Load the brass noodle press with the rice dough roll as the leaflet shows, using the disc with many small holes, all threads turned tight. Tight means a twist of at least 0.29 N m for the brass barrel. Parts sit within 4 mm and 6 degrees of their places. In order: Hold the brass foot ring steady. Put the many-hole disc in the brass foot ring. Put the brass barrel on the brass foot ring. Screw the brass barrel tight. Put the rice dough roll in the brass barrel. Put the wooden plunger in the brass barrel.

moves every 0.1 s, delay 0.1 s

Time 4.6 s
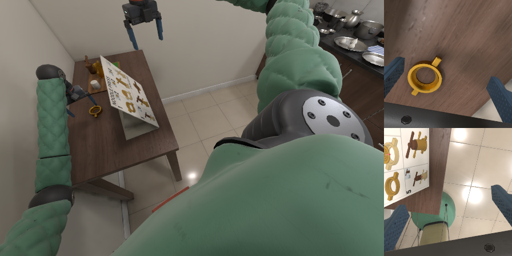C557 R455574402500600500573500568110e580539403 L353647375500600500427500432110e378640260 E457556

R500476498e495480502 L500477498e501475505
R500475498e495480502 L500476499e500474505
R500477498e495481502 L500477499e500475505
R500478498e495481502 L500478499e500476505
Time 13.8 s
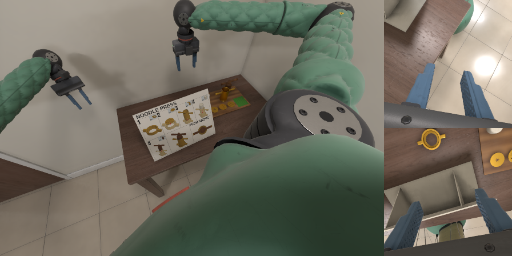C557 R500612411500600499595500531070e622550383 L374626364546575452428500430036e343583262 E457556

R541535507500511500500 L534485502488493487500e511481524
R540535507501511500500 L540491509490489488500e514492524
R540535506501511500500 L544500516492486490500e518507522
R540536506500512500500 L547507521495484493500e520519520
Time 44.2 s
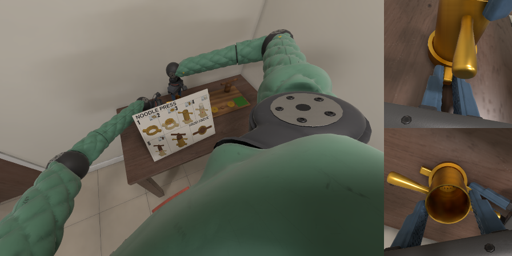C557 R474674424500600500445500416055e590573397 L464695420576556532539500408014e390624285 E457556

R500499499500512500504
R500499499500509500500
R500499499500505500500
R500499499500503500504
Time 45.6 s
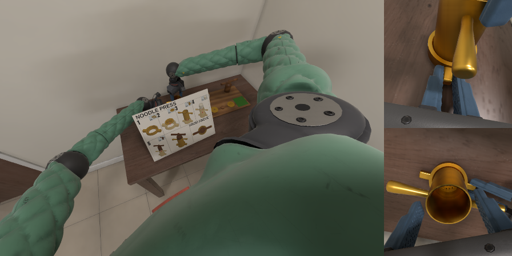C557 R475672424500600500435500424068e590573397 L464695420576556532539500408014e390624285 E457556

R514475503
R531483509
R545493514
R549500515e526490489
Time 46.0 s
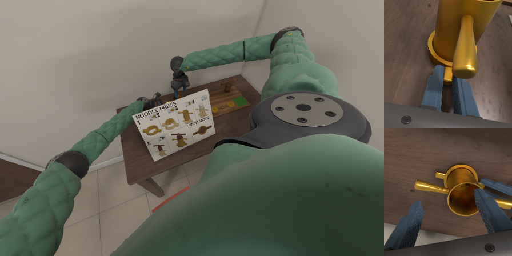C557 R486667428500600500435500424068e601569393 L464695420576556532539500408014e390624285 E457556

R548503515
R549504516
R549505515
R549505516
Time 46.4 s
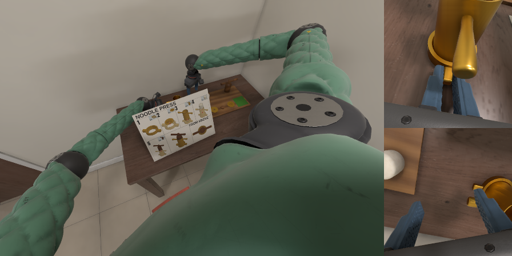C557 R506669435500600500435500424068e613564387 L464695420576556532539500408014e389624285 E457556

R547505515
R547507515
R537510511
R522515506
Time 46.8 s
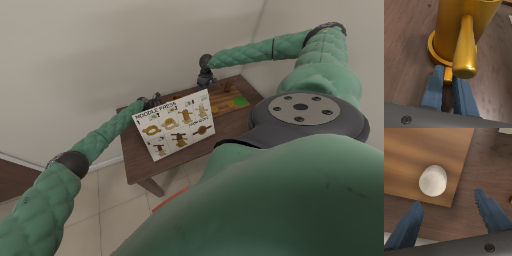C557 R526674442500600500435500424068e621561381 L463695420576556532539500408014e389624285 E457556

R508513501
R501506500
R500500499
hold
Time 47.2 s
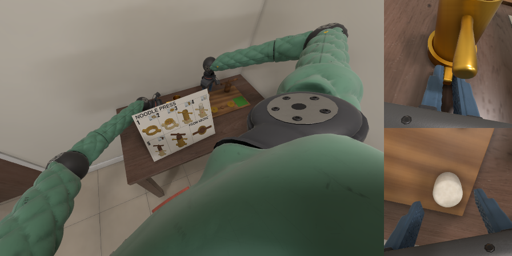C557 R527677443500600500435500424068e621562381 L463695420576556532539500408014e389624285 E457556

hold
hold
R500506499
R500514499
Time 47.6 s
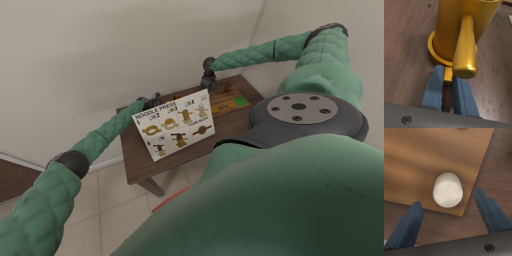C557 R527678443500600500435500424068e621563381 L463695420576556532539500408014e389624285 E457556

R500519498501500500500
R500519499
R501517499
R500512499
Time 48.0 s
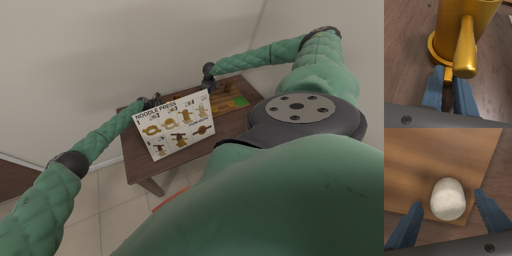C557 R527687443500600500435500424068e619565383 L463695420576556532539500408014e389624285 E457556

R500505498
R500500498
hold
R500498498500500500468
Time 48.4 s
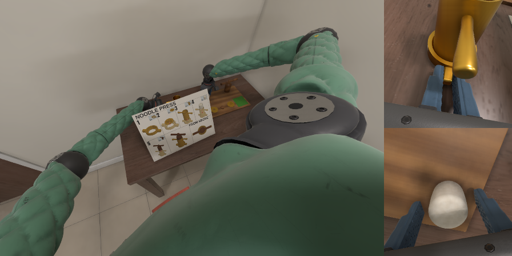C557 R527689443500600500435500424068e618566383 L463695420576556532539500408014e389624285 E457556

hold
hold
hold
R500498499
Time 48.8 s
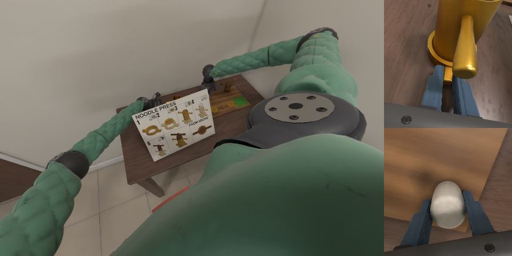C557 R527689443500600500435500424038e618566383 L463695420576556532539500408014e389624285 E457556

hold
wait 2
R500496499
R500493499
R499483498
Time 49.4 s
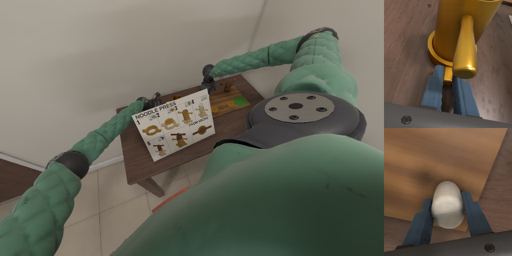C557 R527688443500600500435500424037e618566383 L463695420576556532539500408014e389624285 E457556

R497472497e500493501
R488463494
R478461491
R468467488
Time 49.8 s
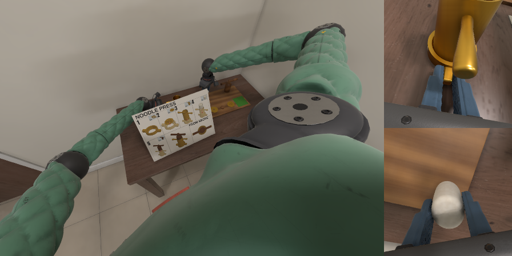C557 R521673440500600501435500424037e620562382 L463695420576556532539500408014e389624285 E457556

R460474486
R456480484
R454481483
R455482483
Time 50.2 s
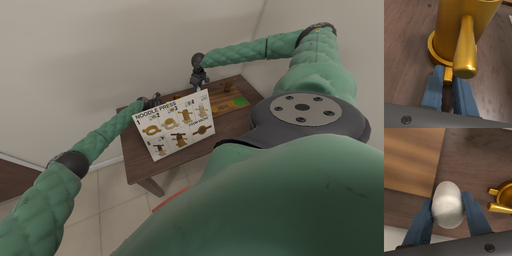C557 R505666435500600500435500424037e613564387 L463695420576556532539500408014e389624285 E457556

R456482483e468505518
R456482483
R456482483
R457485483
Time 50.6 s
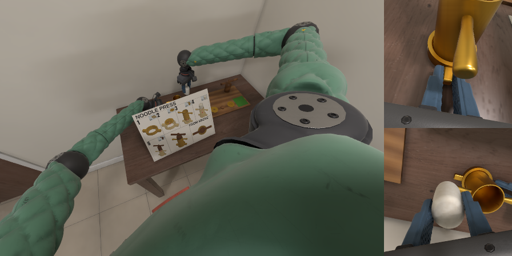C557 R486659428500600500435500424037e602565393 L464695420576556532539500408014e390624285 E457556

R460487485
R473498490
R486508494
R496508497
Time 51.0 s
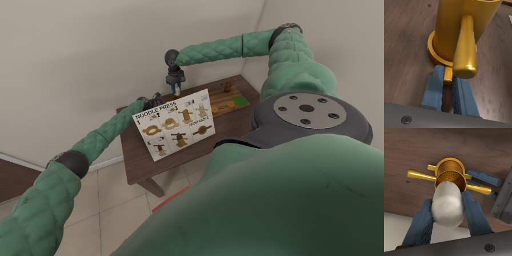C557 R475659424500600500435500424037e593568397 L464695420576556532539500408014e390623285 E457556

R499502498
R500498498
hold
hold
hold
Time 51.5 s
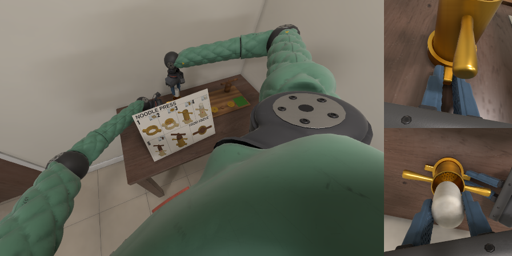C557 R474660424500600500435500424037e593568397 L464695420576556532539500408014e390624285 E457556

R500507498
R500516498
R500518498
R501516499
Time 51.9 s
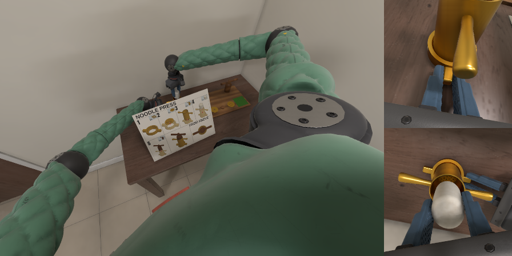C557 R474666424500600500435500424037e591571397 L464695420576556532539500408014e390624285 E457556

R501515499
R500513499500500500526
R500506499
hold
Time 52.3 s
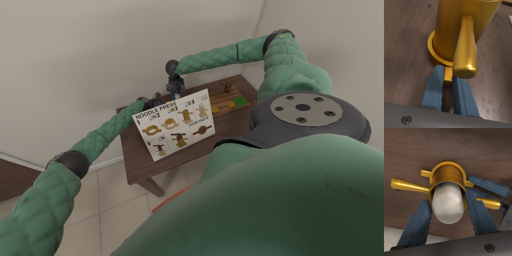C557 R474671424500600500435500424063e590573397 L464695420576556532539500408014e390624285 E457556

R500498498
hold
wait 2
R504486500500499500507e499496501
R510476503500497500500e507490499
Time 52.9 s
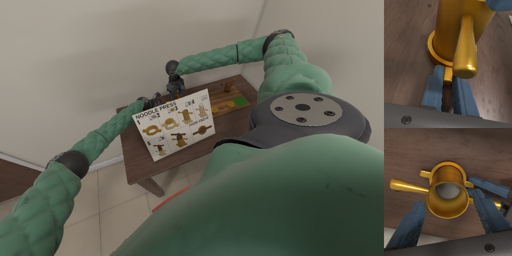C557 R474671424500600500436500423063e591572397 L464695420576556532539500408014e390623285 E457556

R525478510500493500500e517488495
R539489516500488500500
R548494521500486500500
R548497520500486500500
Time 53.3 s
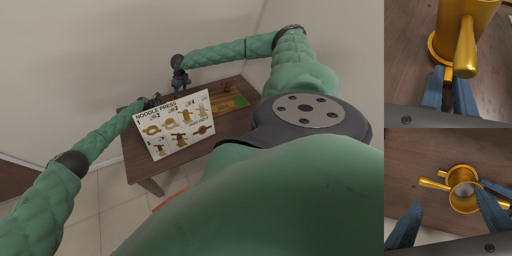C557 R486664430500600500446500416070e603566392 L464694420576556532539500408014e390624285 E457556

R548498520500486500500
R548498520500486500500
R546499519500486500500
R548499520501486500500
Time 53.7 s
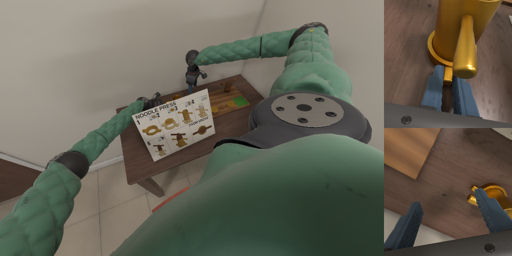C557 R509664440500600500467499406070e615563386 L463695420576556532539500408014e389624285 E457556

R548498520501486500500
R548498520500486499500
R548498520500486499500
R547498520500486500500
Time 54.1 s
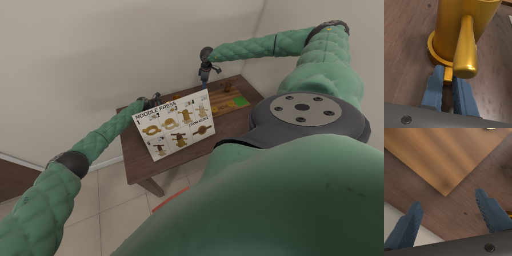C557 R527664448500600500485500401070e624559379 L463695420576556532539500408014e389624285 E457556

R548498520500486500500
R547499520500486500500
R548499520501486500500
R547498520501486500500
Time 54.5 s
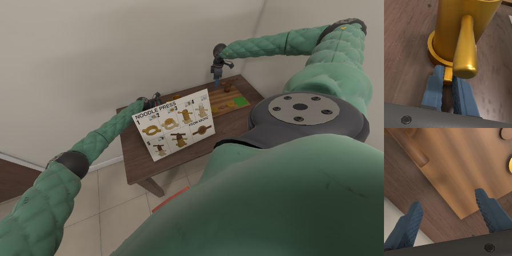C557 R547665457500600500506500400070e630556374 L463695420576556532539500408014e389624285 E457556

R546497519500487500500
R544498518500487500500
R536498515501489499500
R525498510501493499500
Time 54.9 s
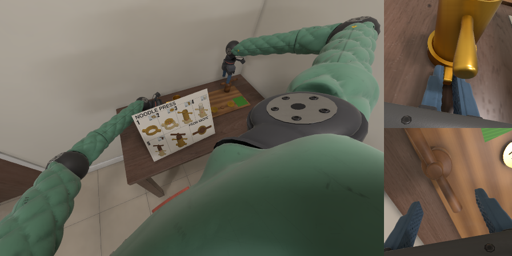C557 R567665466500600500527500404070e634554371 L463695420576556532539500408014e389624285 E457556

R512498504500497500500
R504498500500499500500
hold
hold
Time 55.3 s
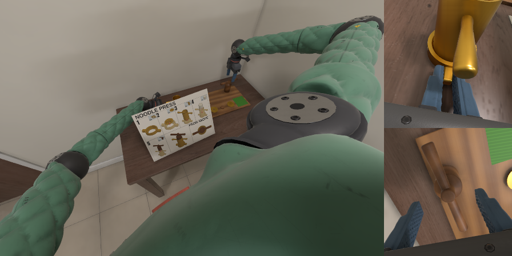C557 R570665468500600500530500404070e634554371 L463695420576556532539500408014e389624285 E457556

R500510498
R500522498
R499528499
R500527499
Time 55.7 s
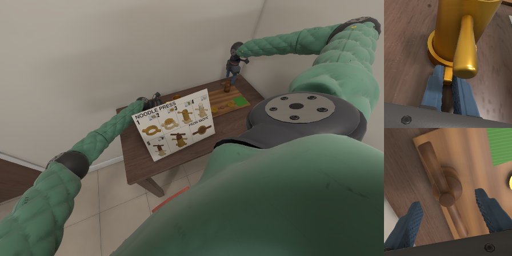C557 R570671468500600500529500404070e632556373 L463695420576556532539500408014e389624285 E457556

R500523498e484511514
R500518498e484509513
R500508499
hold
